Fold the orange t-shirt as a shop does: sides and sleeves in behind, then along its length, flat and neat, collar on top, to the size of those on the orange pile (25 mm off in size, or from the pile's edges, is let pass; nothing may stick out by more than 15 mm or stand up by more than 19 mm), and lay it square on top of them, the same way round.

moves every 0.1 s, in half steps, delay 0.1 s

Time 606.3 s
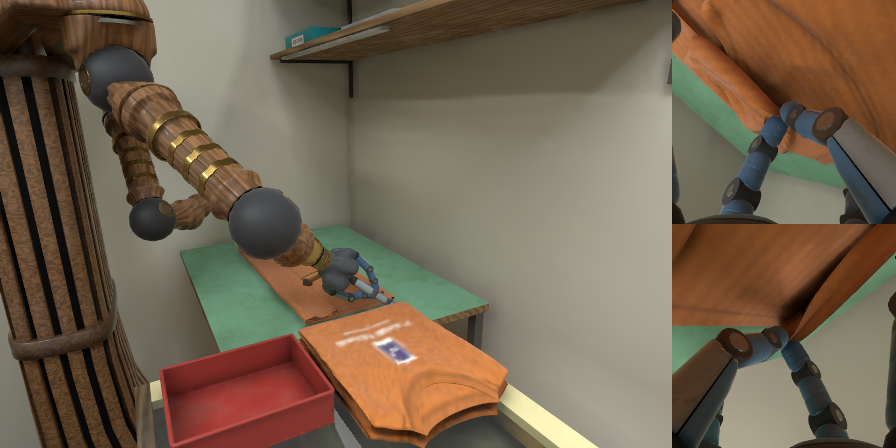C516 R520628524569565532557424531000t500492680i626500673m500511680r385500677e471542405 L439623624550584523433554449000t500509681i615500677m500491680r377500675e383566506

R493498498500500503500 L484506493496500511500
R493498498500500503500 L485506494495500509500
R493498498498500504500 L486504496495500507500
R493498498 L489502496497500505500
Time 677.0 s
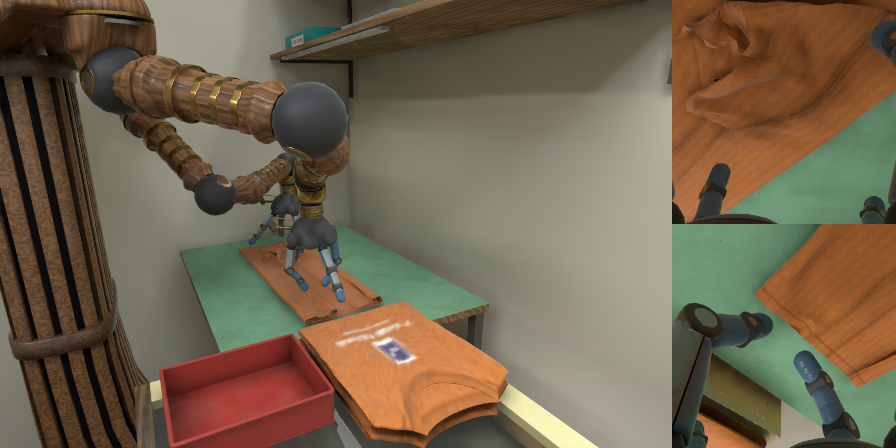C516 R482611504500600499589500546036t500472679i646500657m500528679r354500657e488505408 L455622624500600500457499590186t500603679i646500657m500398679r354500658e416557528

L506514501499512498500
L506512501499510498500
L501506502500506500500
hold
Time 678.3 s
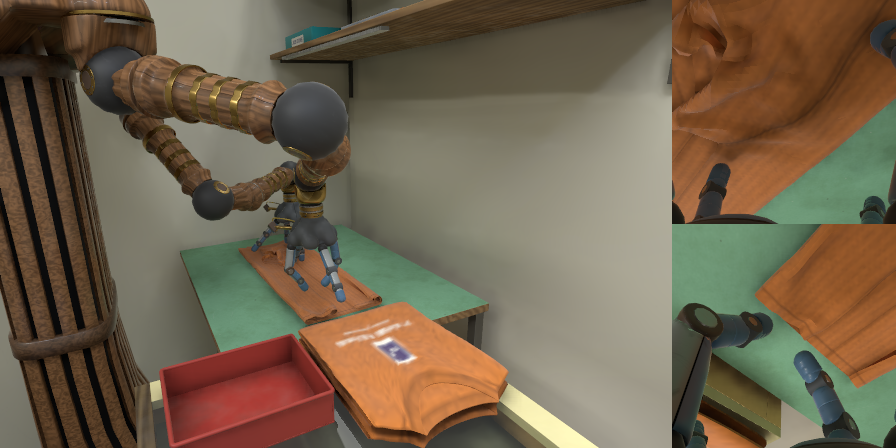C516 R482611504500600499589500546036t500472679i646500657m500528679r354500657e488505408 L456630624499600500465500594186t500603679i646500657m500398679r354500658e413561530

L498512501e501498502
Le501500502
L496502501
hold
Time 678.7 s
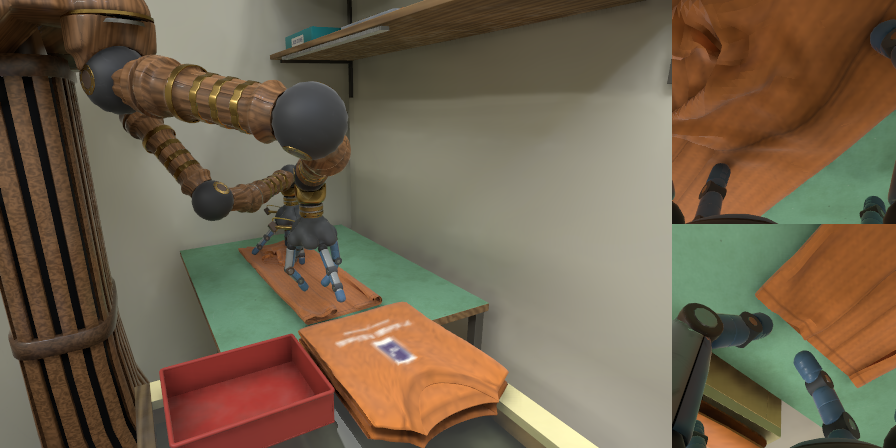C516 R482611504500600499589500546036t500472679i646500657m500528679r354500657e488505408 L457632624500600500465500594186t500603679i646500657m500398679r354500658e413561530

hold
L503500503
L507500505
L508498506
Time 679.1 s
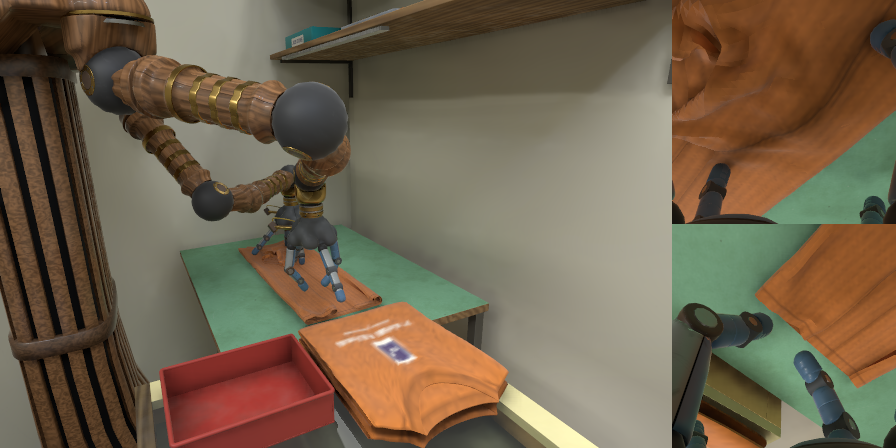C516 R482611504500600499589500546036t500472679i646500657m500528679r354500657e488505408 L457632625500600500465500594186t500603679i646500657m500398679r354500658e414561530

L509498508502502499500
L512498508
L512498508499502498500
L512500508
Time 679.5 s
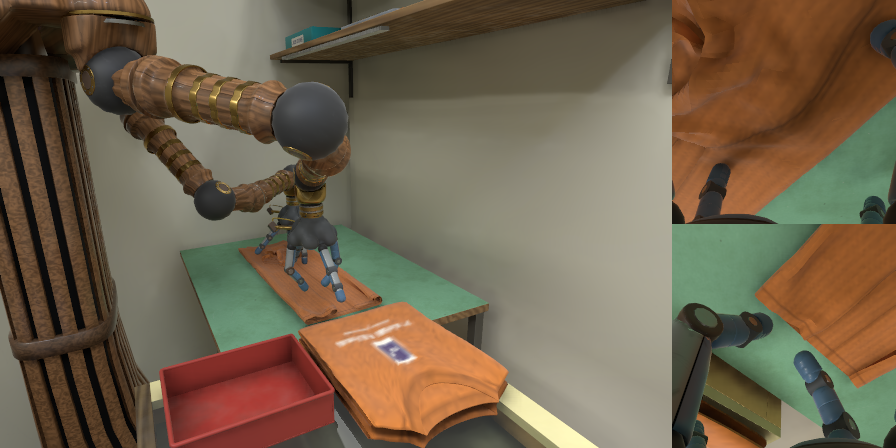C516 R482611504500600499589500546036t500472679i646500657m500528679r354500657e488505408 L460632626500600500466499594186t500603679i646500657m500398679r354500658e415561533

L512500508
L513498510500502500500
L515498509e515492511
L514500507e513490510
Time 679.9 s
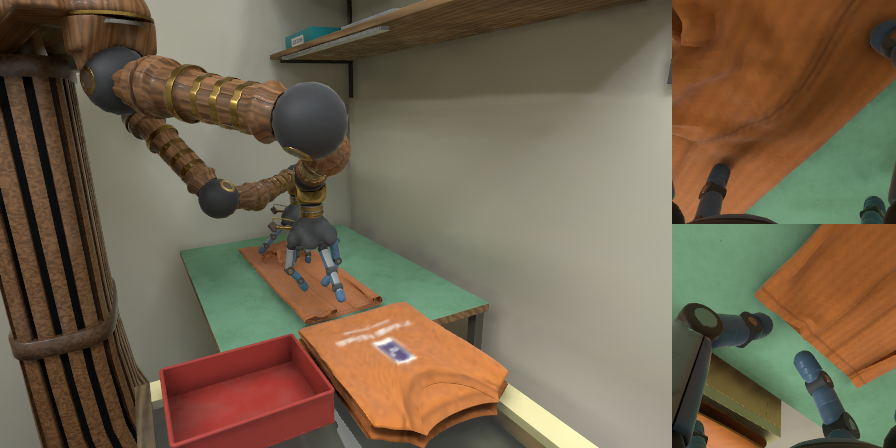C516 R482611504500600499589500546036t500472679i646500657m500528679r354500657e488505408 L463632628500600500467500595186t500603679i646500657m500398679r354500658e417560535

L512498508e510494510
L510498510502502499500e509496511
L511498507
L508498506
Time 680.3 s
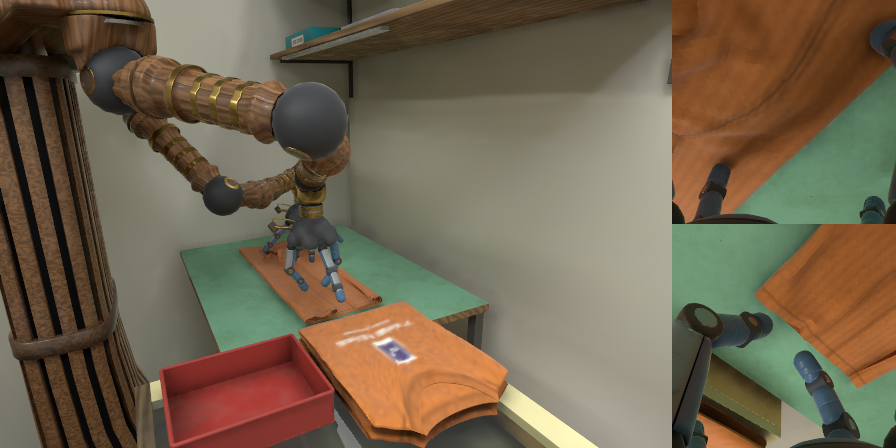C516 R482611504500600499589500546036t500472679i646500657m500528679r354500657e488505407 L466632630500600500468500595186t500603679i646500657m500398679r354500658e419559537

L505500506
L503500503
hold
hold
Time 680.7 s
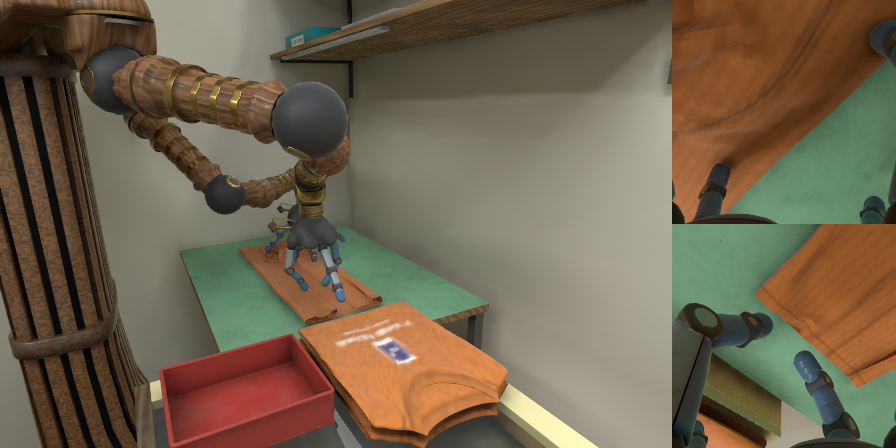C516 R482611504500600499589500546036t500472679i646500657m500528679r354500657e488505407 L468632630500600500468500595186t500603679i646500657m500398679r354500658e420558538

hold
L497498500501500502500
hold
L498498501503500500500
hold
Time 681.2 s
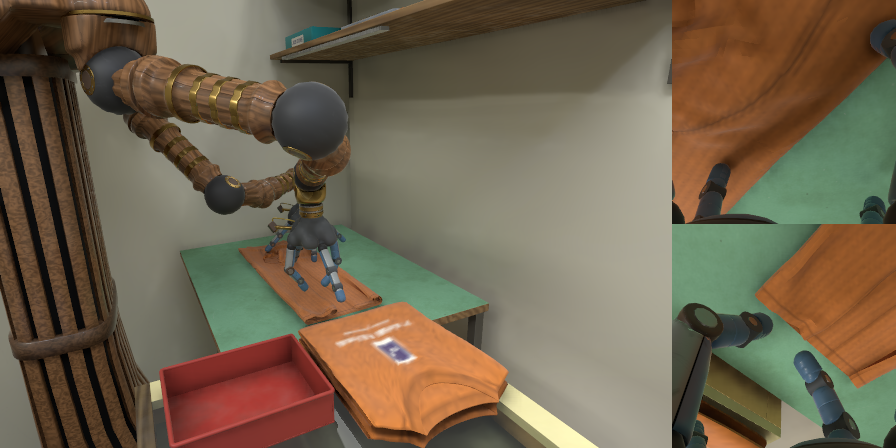C516 R482611504500600499589500546036t500472679i646500657m500528679r354500657e488505408 L468632630499600501468499595186t500603679i646500657m500398679r354500658e419559537

L497500500
hold
hold
hold
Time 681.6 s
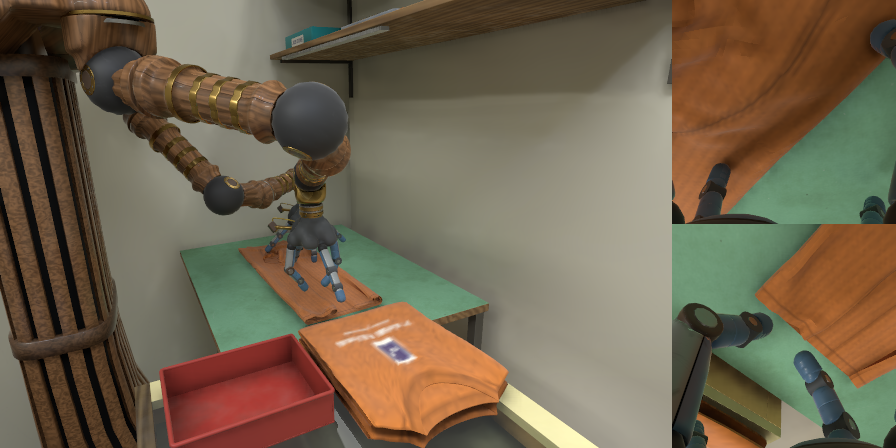C516 R482611504500600499589500546036t500472679i646500657m500528679r354500657e488505408 L468632630499600502468498595186t500603679i646500657m500398679r354500658e419559537

L500498503
L504498505
L507498505
L507500505
L508500506
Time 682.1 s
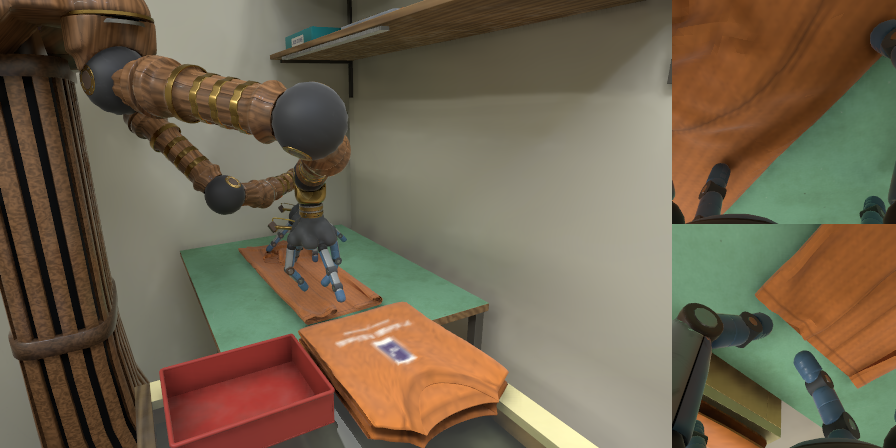C516 R482611504500600499589500546036t500472679i646500657m500528679r354500657e488505408 L469632631499600502468498595186t500603679i646500657m500398679r354500658e420558538

L508498506
L508498506
L508500506
L508500506
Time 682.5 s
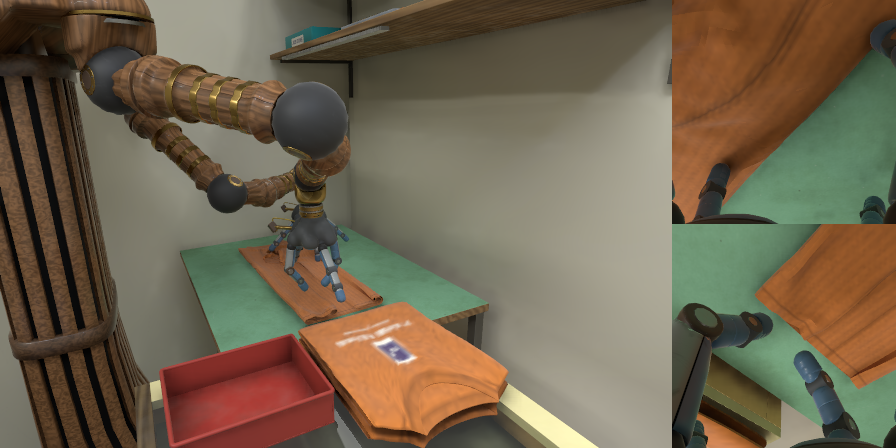C516 R482611504500600499589500546036t500472679i646500657m500528679r354500657e488505407 L472632632499600502468498595186t500603679i646500657m500398679r354500658e422558540

L507498505
L507498505
L504498505
Lm500499499
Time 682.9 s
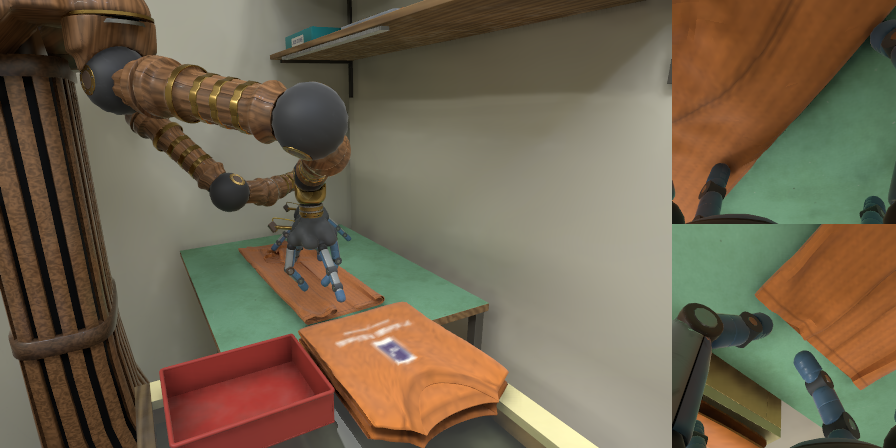C516 R482611504500600499589500546036t500472679i646500657m500528679r354500657e488505407 L474632633499600502468498595186t500603679i646500657m500398679r354500658e422557542

L498500501
hold
hold
L496488501
L494476499499500498500m500500501e512486498
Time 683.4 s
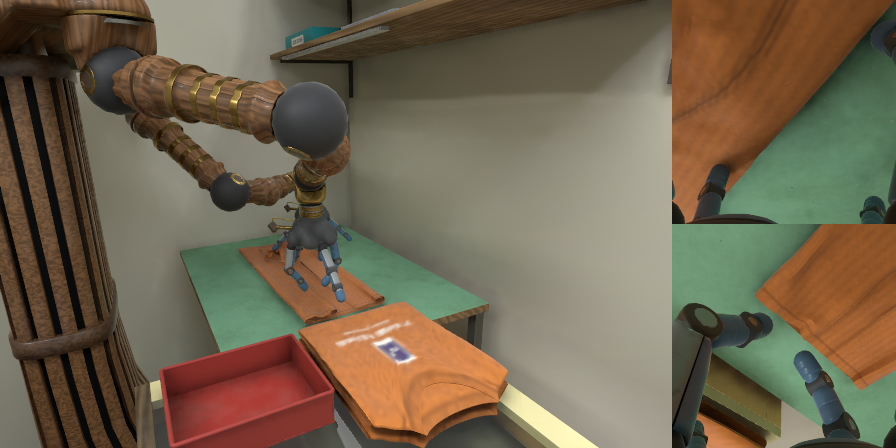C516 R482611504500600499589500546036t500472679i646500657m500528679r354500657e488505407 L474631633499600502468498595187t500603678i646500657m500397678r354500658e423557542

L494472499497498500500
L495476497497498500500
L491484495m500501500
L484492493499498498500
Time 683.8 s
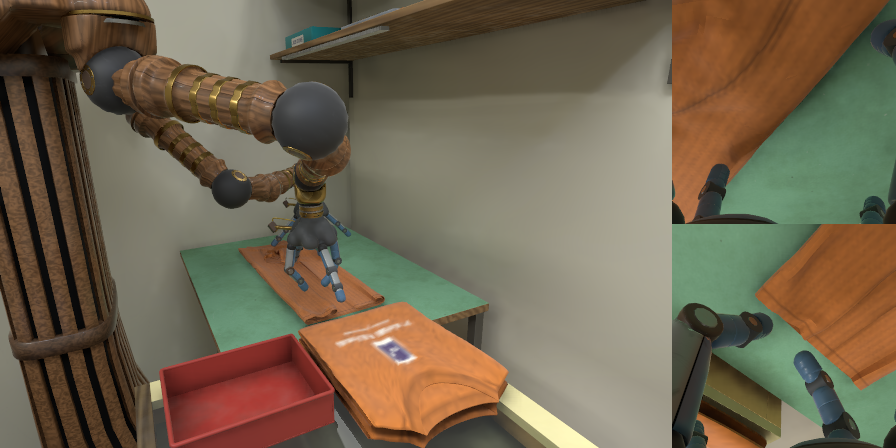C516 R482611504500600499589500546036t500472679i646500657m500528679r354500657e488505407 L473627633500600501467499595187t500603678i646500657m500397679r354500658e424555540

L475498489
L469500484
L468500483
L467500485e488504482
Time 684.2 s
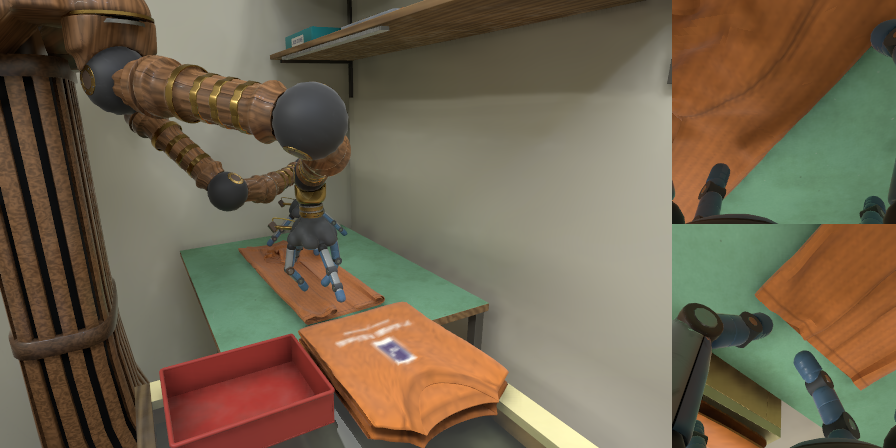C516 R482611504500600499589500546036t500472679i646500657m500528679r354500657e488505407 L467626629501600500467500594186t500603678i646500657m500397679r354500658e420557536

L474502488
L481506490
L486514496
L489522496
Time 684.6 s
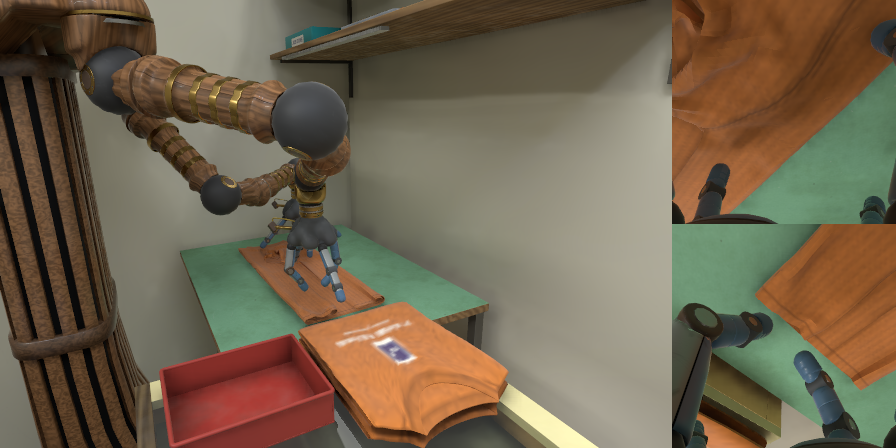C516 R482611504500600499589500546036t500472679i646500657m500528679r354500657e488505408 L463627627501600500467500594186t500603678i646500657m500397679r354500658e417559533

L492526496
L493522498
L497512500
hold
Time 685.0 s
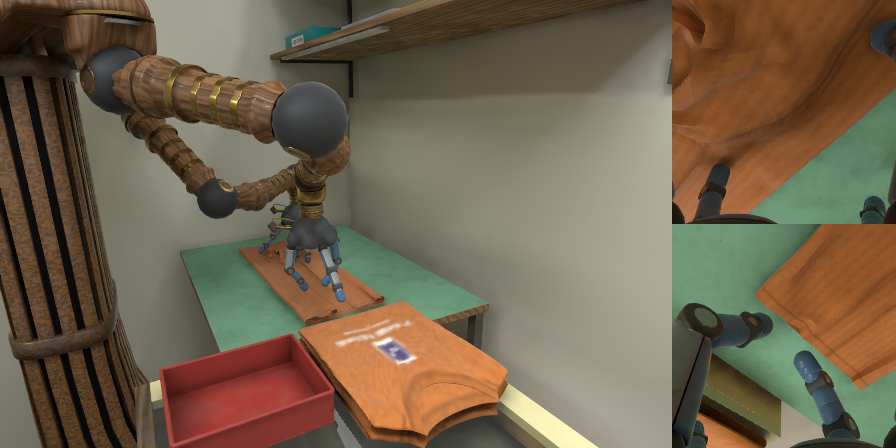C516 R482611504500600499589500546036t500472679i646500657m500528679r354500657e488505408 L462633627500600500467500594186t500603678i646500657m500397679r354500658e416560533

hold
hold
L500500503
L504500505
L507500505
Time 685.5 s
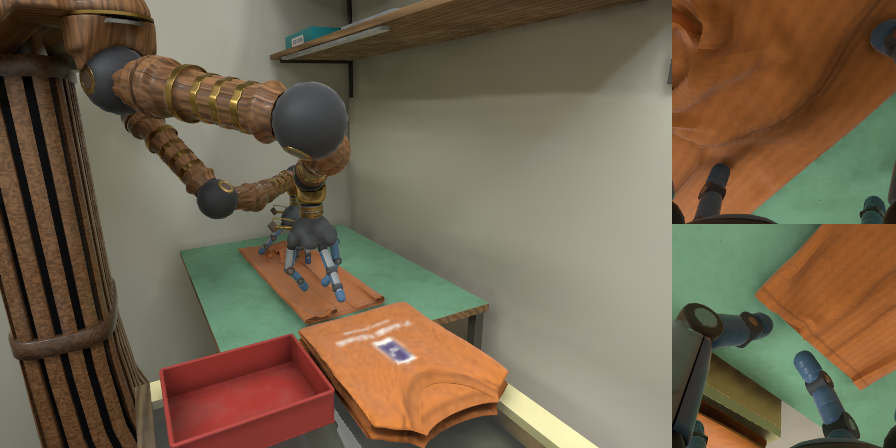C516 R482611504500600499589500546036t500472679i646500657m500528679r354500657e488505408 L463633627500600500467500594186t500603678i646500657m500397679r354500658e416560534

L507498505e511492507
L508498506m499500500e512492508
L508500506e510494510
L508500506
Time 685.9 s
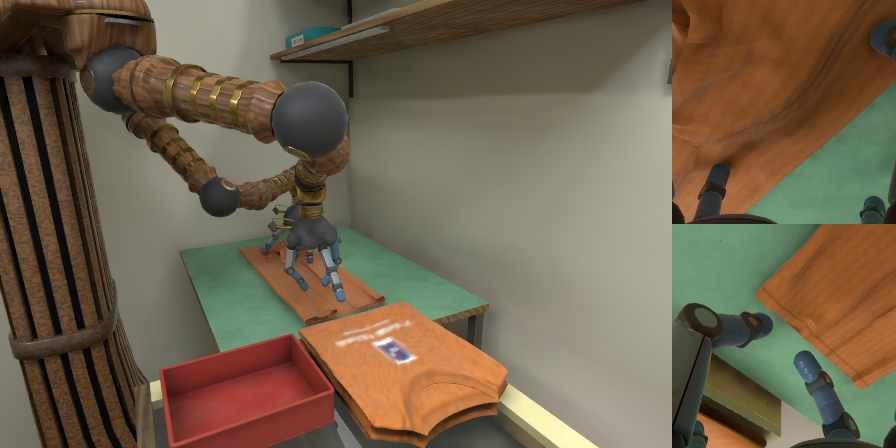C516 R482611504500600499589500546036t500472679i646500657m500528679r354500657e488505408 L465633628500600500467500594186t500603678i646500657m500397679r354500658e418559535

L509498505
L509498505
L508498506
L506500508
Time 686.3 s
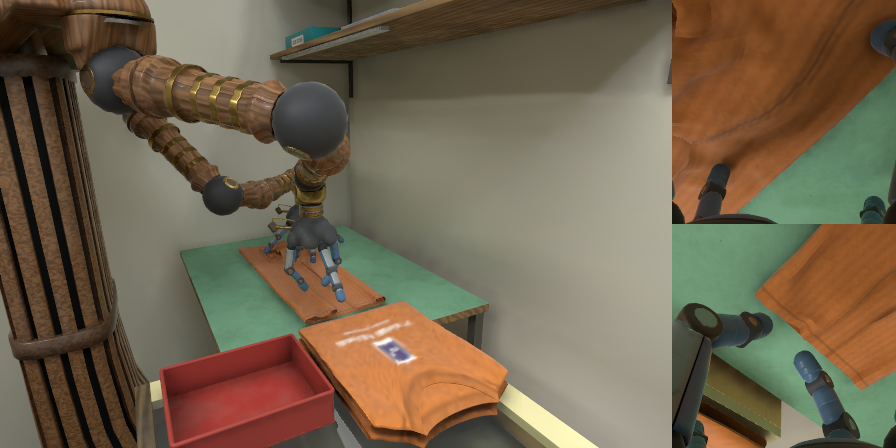C516 R482611504500600499589500546036t500472679i646500657m500528679r354500657e488505408 L467633629500600500467500594186t500603678i646500657m500397679r354500658e419559537

L505500506
hold
hold
hold
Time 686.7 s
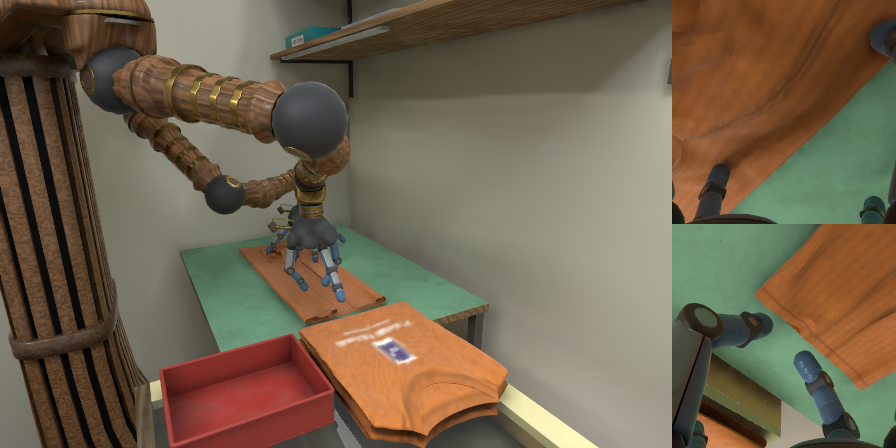C516 R482611504500600499589500546036t500472679i646500657m500528679r354500657e488505408 L468633630500600500467500594186t500603678i646500657m500397679r354500658e420558538

hold
L497500500
L497502500
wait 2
L498500501m501500500
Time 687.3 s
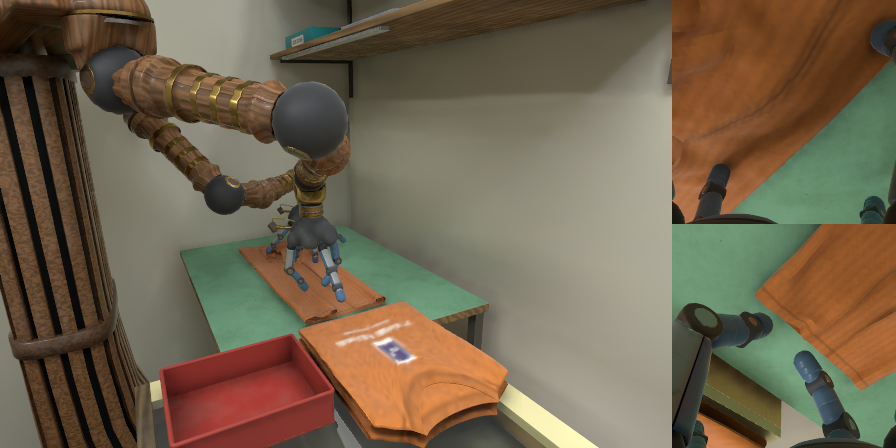C516 R482611504500600499589500546036t500472679i646500657m500528679r354500657e488505408 L468633630500600500467500594186t500603678i646500657m500397679r354500658e420559538

hold
Lt500499501
L500500503
L503500503
L505500503m499500500
L505500503
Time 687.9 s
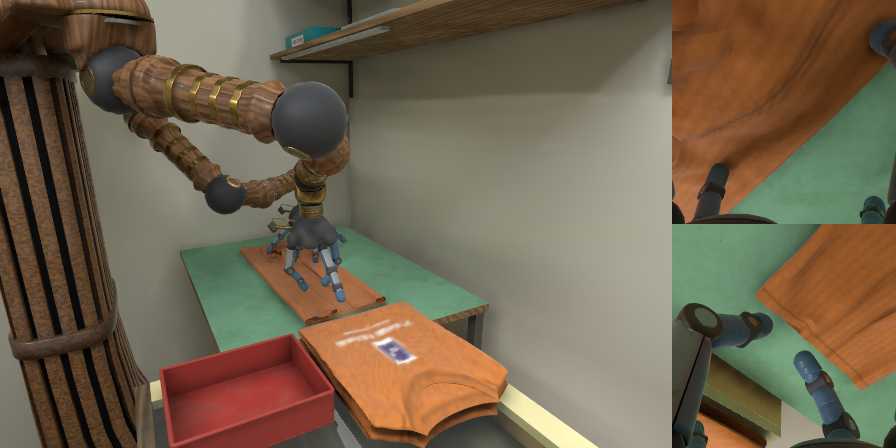C516 R482611504500600499589500546036t500472679i646500657m500528679r354500657e488505408 L469633630500600500467500594186t500603679i646500657m501397679r354500658e420558538

L507500505
L507500505500498500500
L507500505m498500500
L507500505
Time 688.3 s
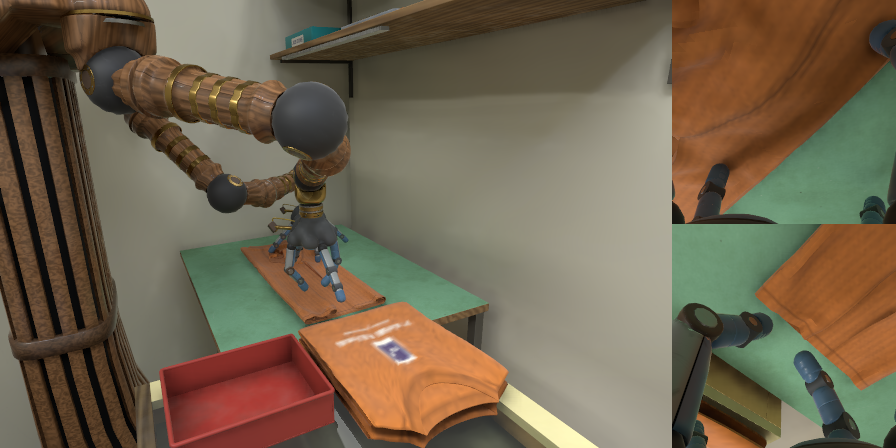C516 R482611504500600499589500546036t500472679i646500657m500528679r354500657e488505408 L471633631500600500466500594186t500602679i646500657m500397679r354500658e421558540

L505500506
L504500505m499501500
hold
Lt500500499
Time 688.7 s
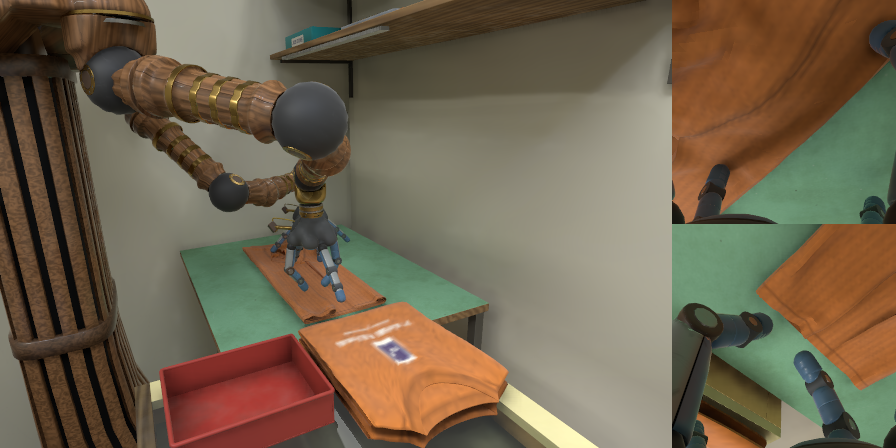C516 R482611504500600499589500546036t500472679i646500657m500528679r354500657e488505408 L472633632500600500466500594186t500602679i646500657m500397678r354500658e422558541

hold
Lm499501501
hold
L497496500t500497500m500504500
L497474500t500491501m500510500e513486497
L497452500t500488501m500512500e518478493
L496434495m500512500e515476490
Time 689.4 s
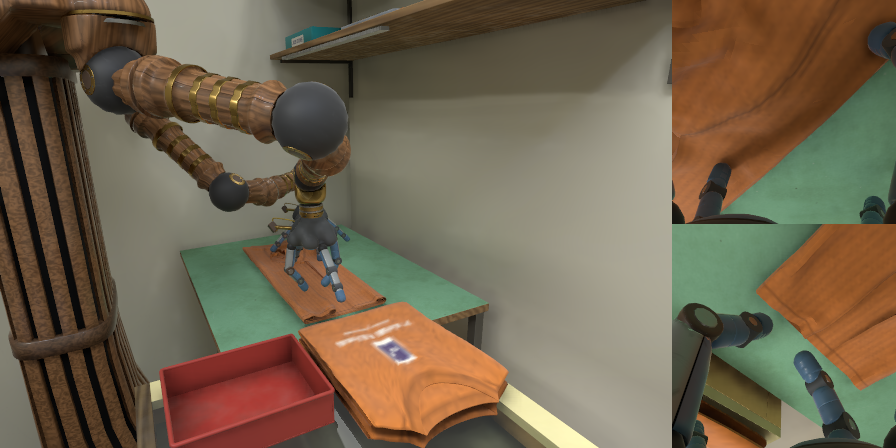C516 R482611505500600499589500546036t500472679i646500657m500528679r354500657e488505407 L472630632500600500466500594173t500597679i646500657m500404679r354500658e424555539

L495428488500502500500t500494500m500512500e511478485
L491430471500504500500t500496500m500512500e504480473
L487436453498506501500t500495500m500512500e494484461
L486446442498508501500t500493500m500512500e486488455
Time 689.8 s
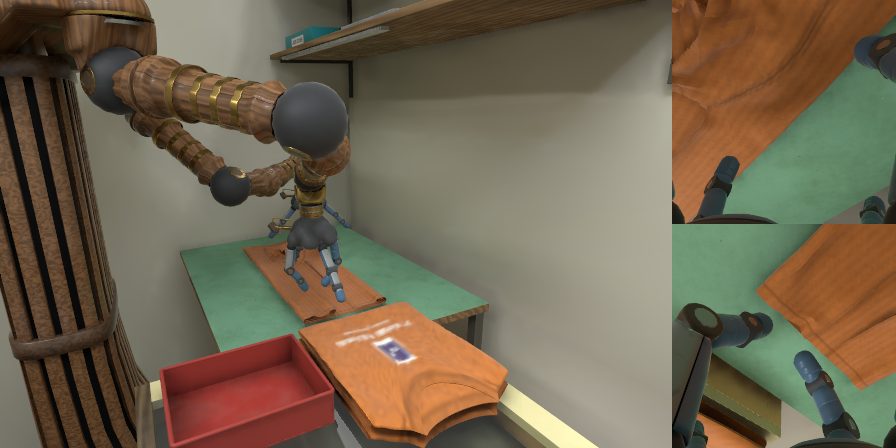C516 R482611504500600499589500546036t500472679i646500657m500528679r354500657e488505407 L471615627501600500468500595149t500588679i646500657m500419679r354500658e423551533

L483458439498508501500t500492500m500512500e482492453
L485472440498506501500t500491500m500512500e478494454
L486482445498504501500t500492500m500512500e477496459
L490492466t500492500m500512500
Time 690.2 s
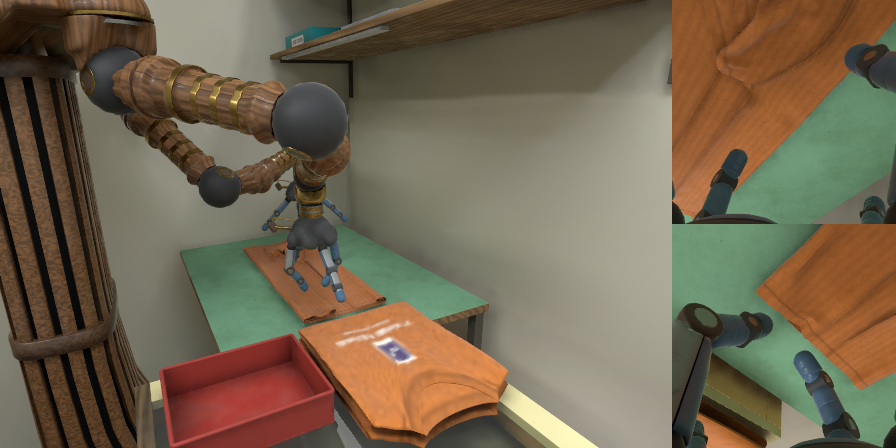C516 R482611504500600499589500546036t500472679i646500657m500528679r354500657e488505408 L468607614501600500473500596125t500577679i646500657m500433679r354500658e418550522

L495498491498502501500t500492500m500512500
L497500503t500490500m500512500
Lt500488500m500512500
Lt500488500m500512500
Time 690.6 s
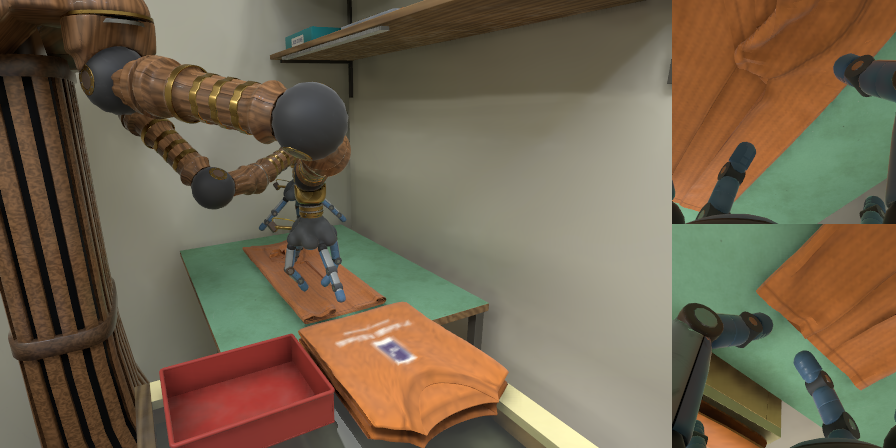C516 R482611505500600499589500546036t500472679i646500657m500528679r354500657e489505408 L468606611500600500474500596099t500566679i646500657m500448679r354500658e417550521

Lt500487500m500512500
Lt500487500m500512500
Lt500487500m500511500
Lt500487500m500506500
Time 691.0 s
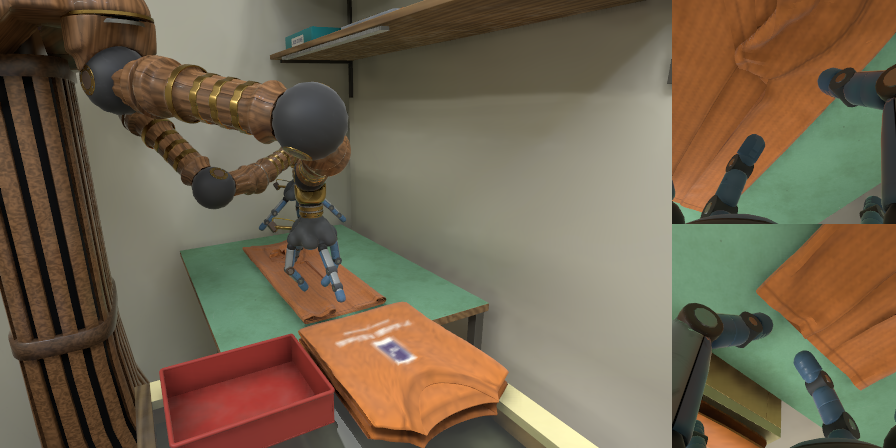C516 R482611504500600500589500546036t500472679i646500657m500528679r354500657e488505408 L468606611500600500474500596068t500549679i646500657m500462679r354500658e418550521

Lt500487500m500504500
L500498500t500497499m500505499
L503498497502502499500t500493497i497500502m500513495r505500504
L506498498500502497500t500495500i499500500m500501500r500500499
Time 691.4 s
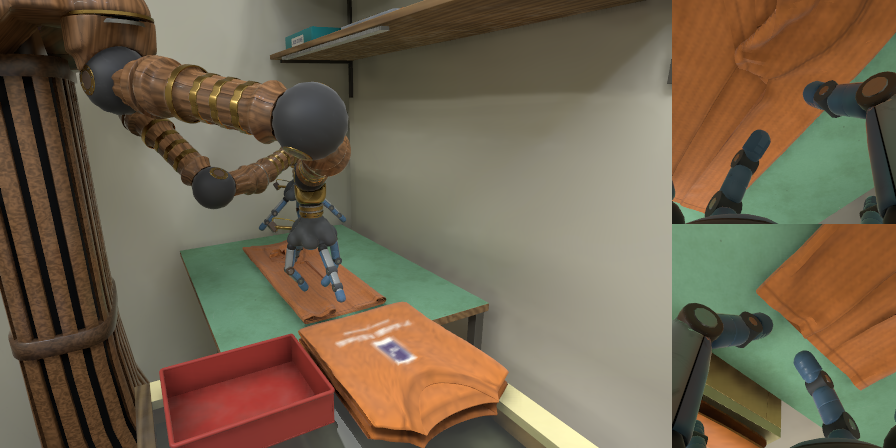C516 R482611504500600499589500546036t500472679i646500657m500528679r354500657e488505408 L468606611500600500474500597049t500538679i646500658m500469679r354500658e417550521

L509496495500502497500t500494499i499500501m500504498r501500501
L513496494501502494500t500502501i502500498m500494502r497500498e495508504
L516496492501504494500t500500501e493512504
L516496492501506494500t500500501i501500499e493510504
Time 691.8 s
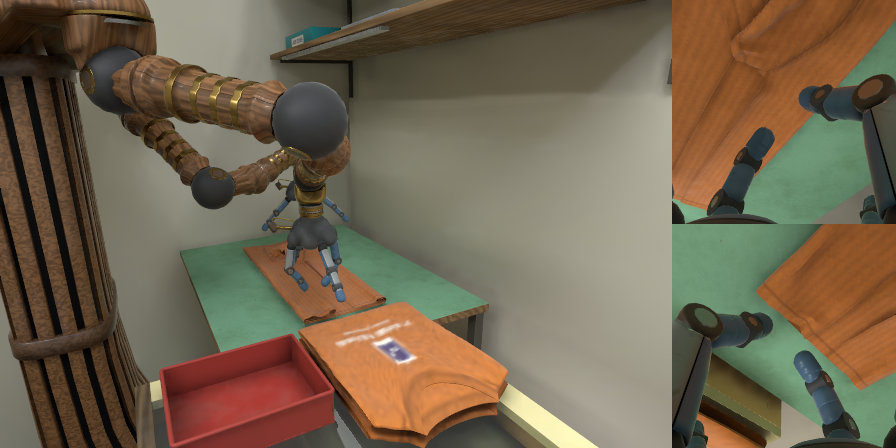C516 R482611504500600499589500546036t500472679i646500657m500528679r354500657e488505408 L471605610503600500476500597043t500533678i645500658m500471677r354500658e416552521

L520494489499506493500e493510504
L524494485500506490500e491510502
L526494481500508490500e490512500
L529494479500508490500e491512502
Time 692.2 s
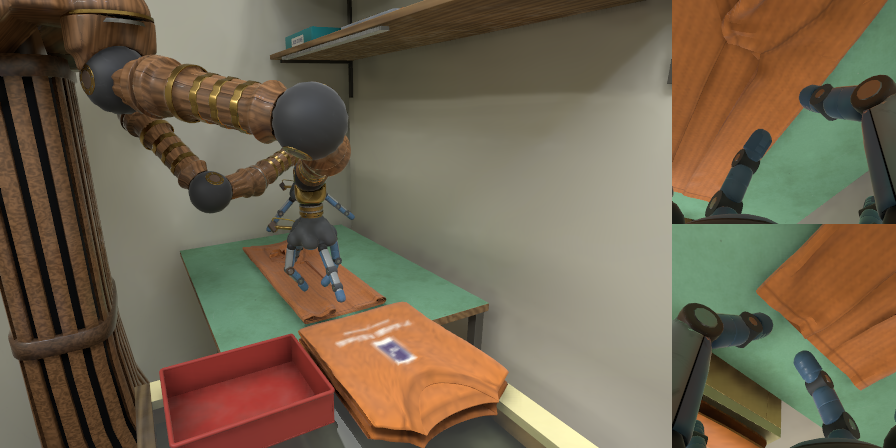C516 R482611504500600499589500546036t500472679i646500657m500528679r354500657e488505408 L477604607508600500480501598044t500533679i646500657m500468678r354500658e414554521

L529492476500508490500e490514503
L532490473500510490500e488514505
L534492469498512488500e488516505
L535492464497512487500e485518504
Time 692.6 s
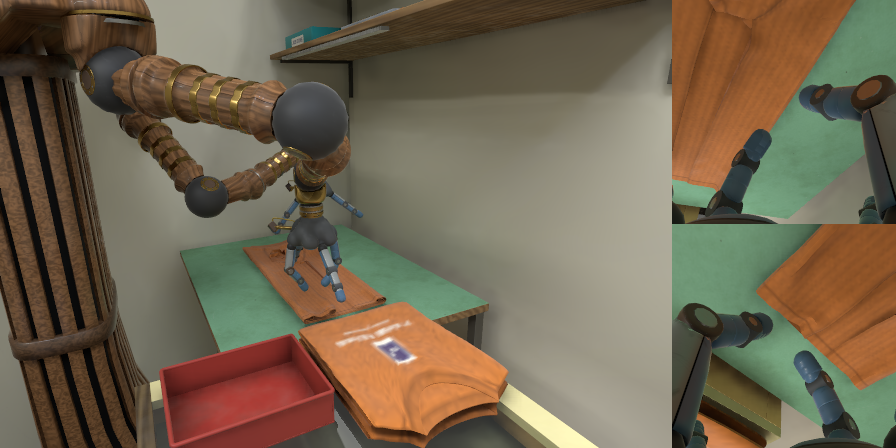C516 R482611504500600499589500546036t500472679i646500657m500528679r354500657e488505408 L485603601515599499488502599045t500533679i646500657m500468678r354500658e411557522

L535492458497514487500e485518504
L536490452497516487500e484518506
L535490448495516488500e482520507
L534490444495516488500e482518507
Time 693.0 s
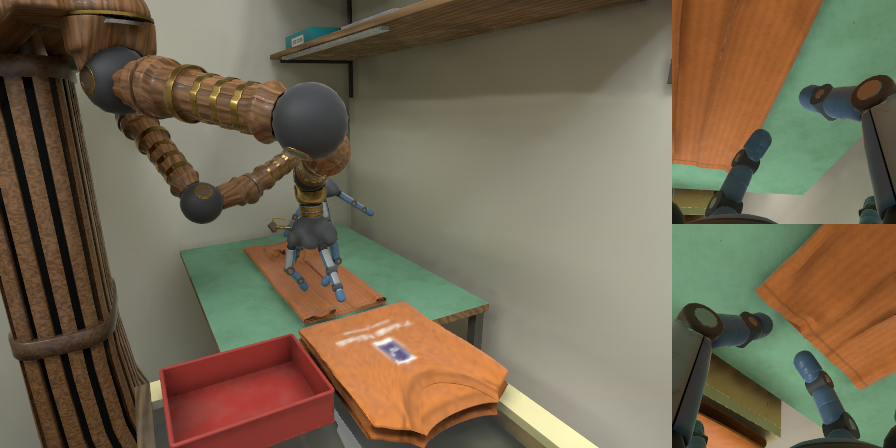C516 R482611504500600499589500546036t500472679i646500657m500528679r354500657e488505408 L493601591523597496499505600045t500532679i646500657m500468678r354500658e407562522

L533492436494518487500e479520507
L531492431493520488500e479522507
L527492426493520488500e479524509
L525490423493522488500e478524511
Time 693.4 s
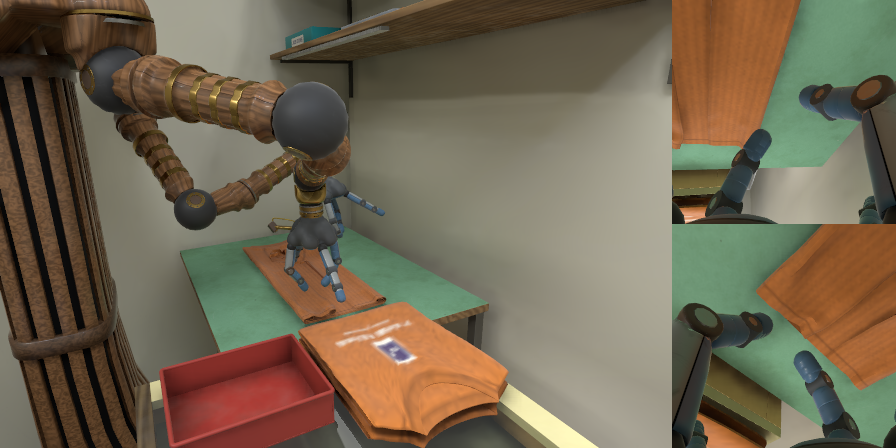C516 R482611504500600499589500546036t500472679i646500657m500528679r354500657e488505408 L501599576530595488513508599045t500532679i646500657m500468678r354500658e402567524

L520486421491524486500e477524513
L517480426493524485500e478526521
L513472440497522484500e480526527
L509462464500520482500e487524531
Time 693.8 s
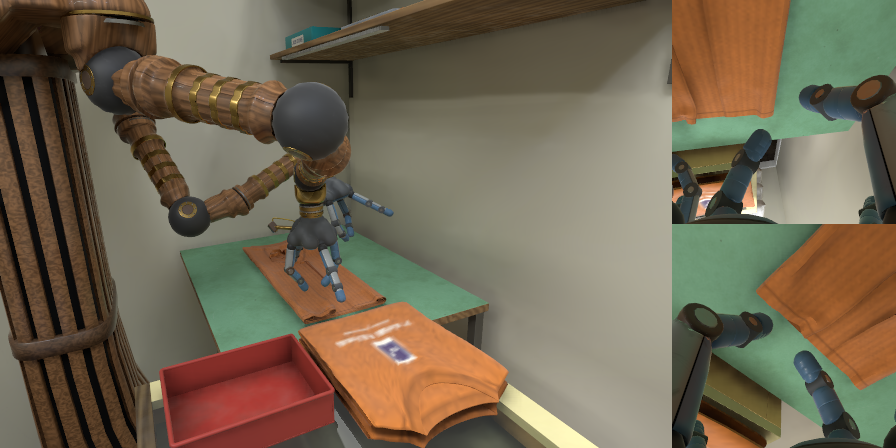C516 R482611504500600499589500546036t500472679i646500657m500528679r354500657e489505408 L507595558537591479533509594045t500532679i646500657m500468678r354500658e396573527

L507452489503516482500e494522536
L506446508506514479500e499522540
L504442515508512478500e497520541
L500442516509514480500e496520542
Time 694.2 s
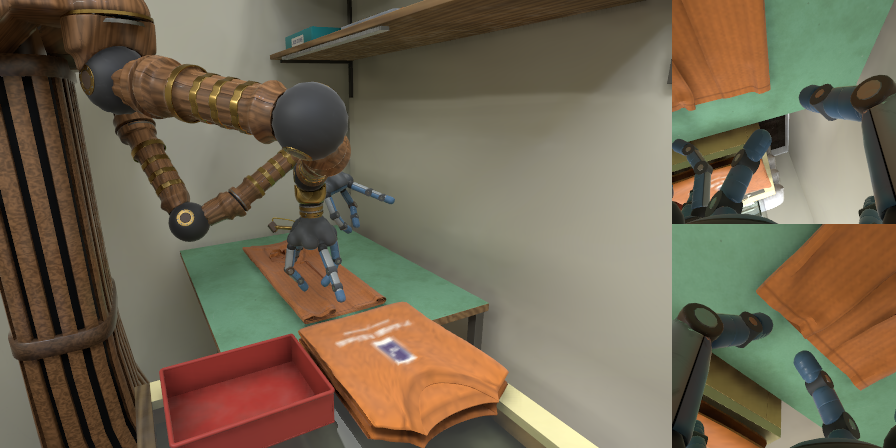C516 R482611505500600500589500546036t500472679i646500657m500528679r354500657e489505408 L509586557545587479543500590045t500532679i646500657m500468678r354500658e395578536

L496444511512514480500e494518543
L494450505510514481500e492520543
L494460499509514482500e492520543
L498476501509512485500e492518543
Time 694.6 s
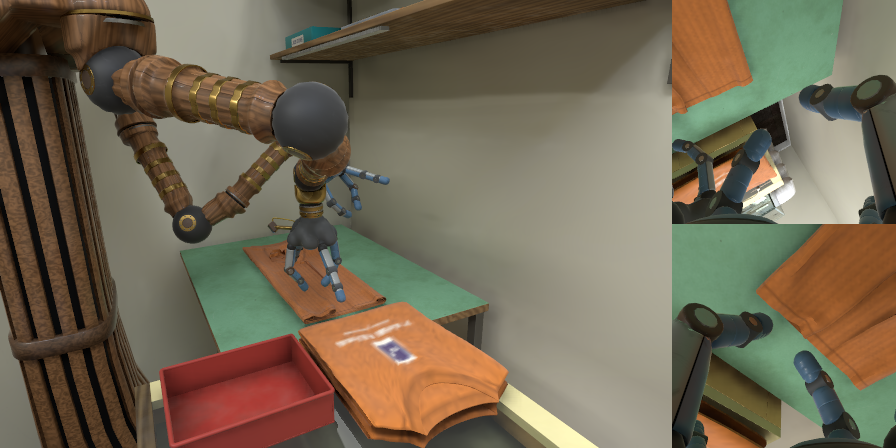C516 R482611504500600500589500546036t500472679i646500657m500528679r354500657e488505408 L509574558555581481551486585045t500532679i646500657m500468678r354500658e393582545

L504492502510508490500e493516542
L507504502508506494500e495514541
L508514501506506495500e493512539
L508520501506506495500e491512539
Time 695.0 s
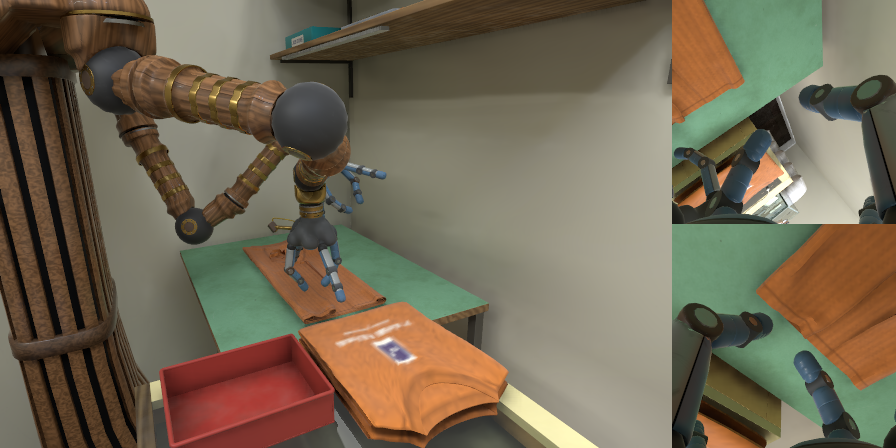C516 R482611504500600500589500546036t500472679i646500657m500528679r354500657e488505408 L511573558559579483555476580045t500532679i646500657m500468678r354500658e391585554

L506526501507504496500e488512539
L503532503506504498500e485512535
L499536506504504499500e482512535
L496542508504502499500e480514535
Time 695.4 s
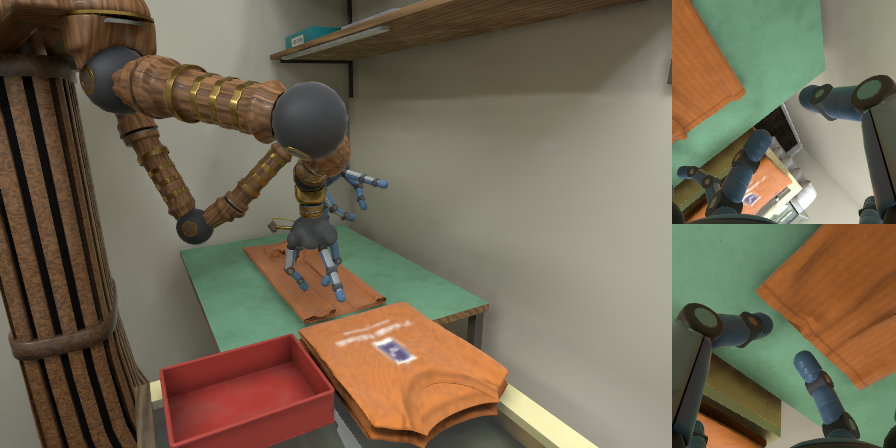C516 R482611504500600500589500546036t500472679i646500657m500528679r354500657e488505408 L512580558559579485557471577045t500532679i646500657m500468678r354500658e388588562

L493548514503500500500e475516536
L490552516503500500500e471514534
L487550519500498500500e467514532
L486544517495498497500e462516529
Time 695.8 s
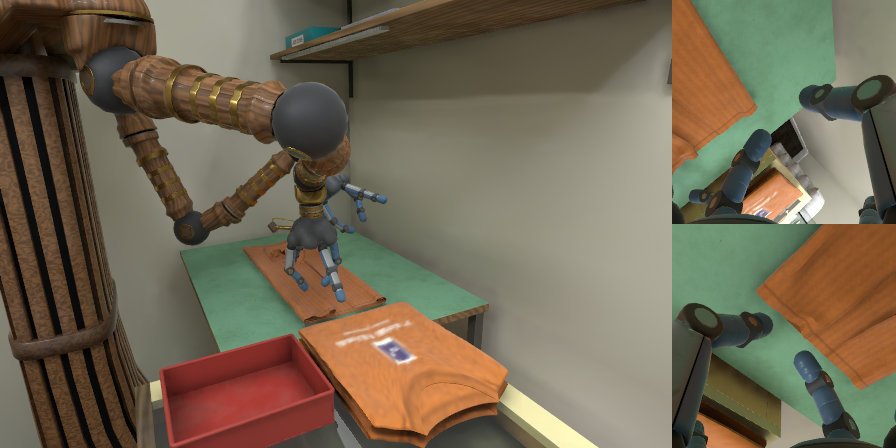C516 R482611504500600499589500546036t500472679i646500657m500528679r354500657e488505408 L511591561559580487557470576045t500532679i646500657m500468678r354500658e381591569

L483536517491498492500e458516527
L481524515485498489500e451516525
L479512515480498485500e448514522
L476502512476496483500e444514517
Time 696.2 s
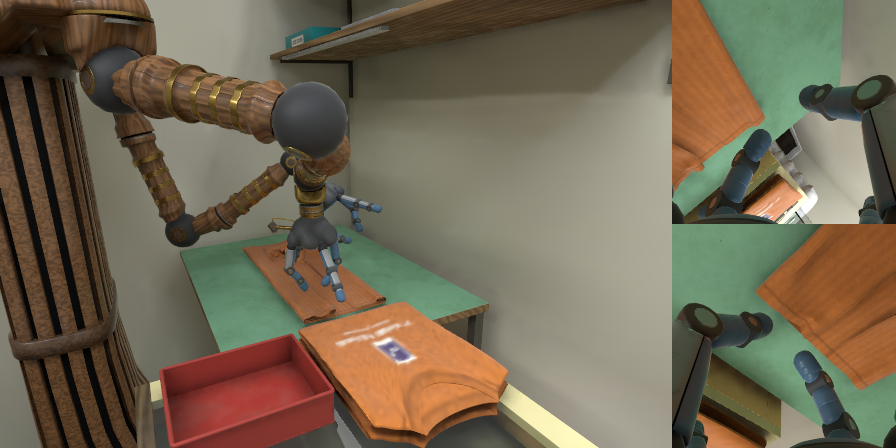C516 R482611504500600500589500546036t500472679i646500657m500528679r354500657e488505408 L508598564565574481554474580045t500532679i646500657m500468678r354500658e370595574

L476494509473494483500e445512512
L478486508469492484500e450510508
L483482504467490488500e458508506
L489478499465488492500
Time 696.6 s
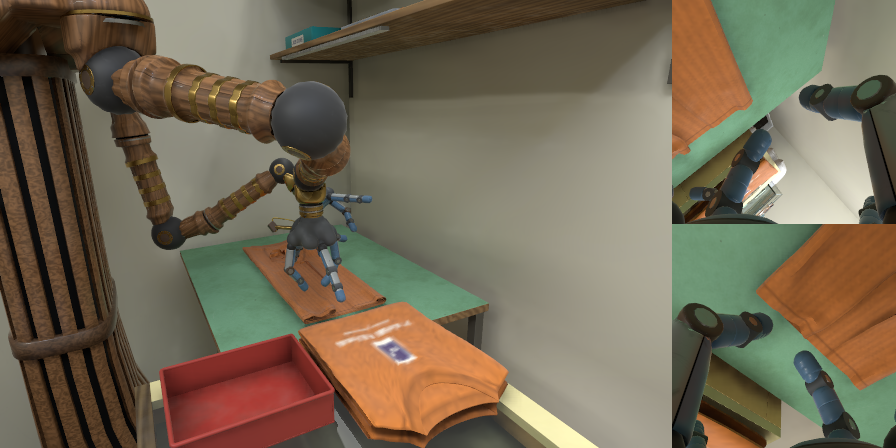C516 R482611504500600500589500546036t500472679i646500657m500528679r354500657e488505407 L504596565573562471547485587045t500532679i646500657m500468678r354500658e359597576

L496476495463486496500
L506476492461484503500
L511476491461484509500e519496513
L512478493462484513500e524496519
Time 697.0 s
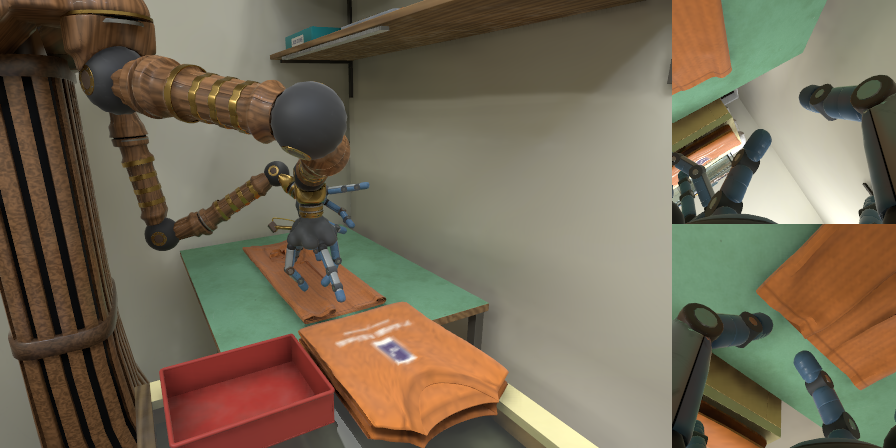C516 R482611504500600499589500546036t500472679i646500657m500528679r354500657e488505407 L505590563576553463536513593045t500532679i646500657m500468678r354500658e358597577

L513478494457482517500e526494522
L511480494460482517500e525494524
L507482496463484518500e522494523
L506484501463484518500e522496526
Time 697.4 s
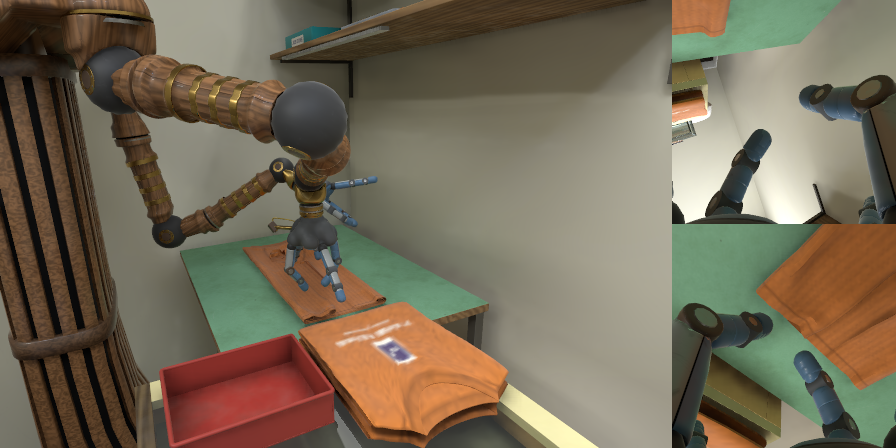C516 R482611505500600499589500546036t500472679i646500657m500528679r354500657e488505408 L508586562575551459521541589045t500532679i646500657m500468678r354500658e362596581

L506488501464484519500e520494528
L504492505465484521500e519494529
L501494504465484521500e515492531
L501496507467484522500
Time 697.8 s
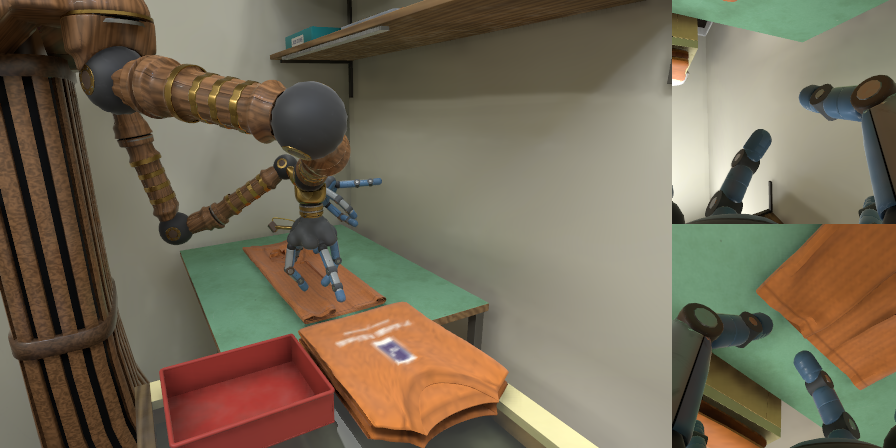C516 R482611504500600499589500546036t500472679i646500657m500528679r354500657e488505407 L509584562573551454502566575045t500532679i646500657m500468678r354500658e365595587

L498498510468484524500e512492534
L494502508468484524500e508492538
L491506515469484525500e505492537
L490510513469484525500e505492537
